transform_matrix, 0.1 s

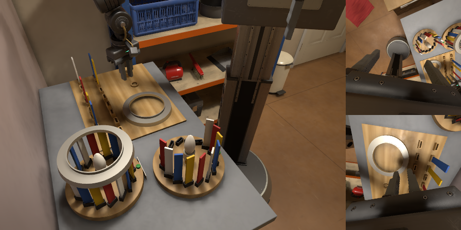R 204 -499 235, 0 1 -100, 83 -56 0, 20. L 457 -2 546, 0 0 -100, 0 -100 0, 110. Base. Camera 954 -221 759, -72 -10 -68, -14 99 0
right matrix: 0.565 0.825 0.000 0.204 0.825 -0.565 0.009 -0.499 0.008 -0.005 -1.000 0.235; gripper: 0.020
left matrix: 1.000 0.001 -0.001 0.457 0.001 -1.000 0.001 -0.002 -0.001 -0.001 -1.000 0.546; gripper: 0.110
base: 0.000 0.000 0.000

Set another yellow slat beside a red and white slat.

right matrix: 0.638 0.770 0.002 0.162 0.770 -0.638 0.001 -0.550 0.002 0.001 -1.000 0.240
left matrix: 1.000 0.001 0.000 0.457 0.001 -1.000 0.001 -0.001 0.000 -0.001 -1.000 0.546
